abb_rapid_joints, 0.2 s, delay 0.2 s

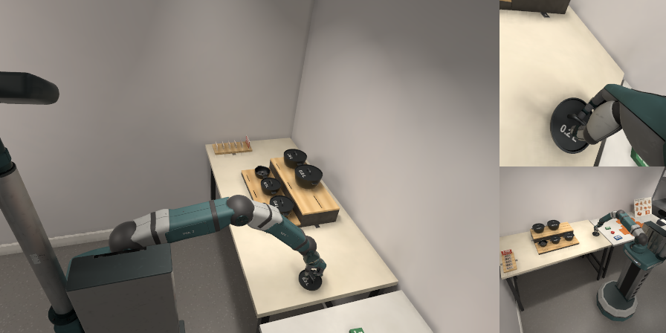R joints 91 72 64 19 -6, 55 -677 31, -6 21 -98, 6 -98 -21, 8, tips 15 31 124, 15 64 126, 7 44 74. Torso joints 753. Base. Camera -633 -131 1151, 78 -26 -57, -27 -96 7
MoveAbsJ [91.4,72.0,63.5,19.4,-6.1], vmax, fine, tool0;
g_MoveTo 8.0;
Set_thumb [15.3,30.7,124.2];
Set_index [15.2,63.5,125.8];
Set_middle [6.7,43.9,73.6];
Set_torso [753.3];
Set_base [0.0,0.0,0.0];

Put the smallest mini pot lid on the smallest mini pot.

MoveAbsJ [91.4,72.0,63.6,19.3,-6.2], vmax, fine, tool0;
g_MoveTo 0.0;
Set_thumb [15.3,36.3,124.2];
Set_index [16.7,53.9,125.4];
Set_middle [6.6,44.0,73.8];
